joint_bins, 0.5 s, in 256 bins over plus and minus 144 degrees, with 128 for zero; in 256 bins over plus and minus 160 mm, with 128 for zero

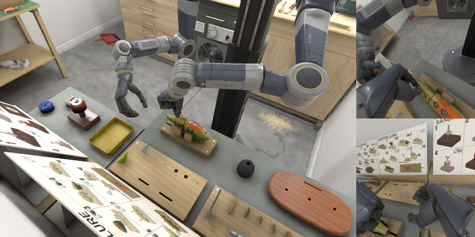R joints 48 9 -26 91 57 -75 -7, 482 -181 986, 0 75 -67, 100 0 0, 38, tips 15 20 124, 21 73 125, 4 73 125, -13 74 121, -28 76 110. L joints 9 65 -88 74 85 -69 -52, 414 -64 973, 9 20 -98, 39 89 22, 0, tips 16 -39 124, 17 -51 125, 6 -45 64, -10 -42 57, -21 -41 52. Torso joints 726. Base. Camera 878 237 1569, -56 -35 -75, -55 84 2

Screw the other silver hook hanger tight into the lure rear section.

128 128 128 128 128 128 128 102 128 128 128 128 128 128 128 128 128 128 128 128 128 128 128 114 131 131 105 141 106 75 0 128 128 128 128 128 128 128 128 128 128 128 128 128 128 128 128 128 128 128
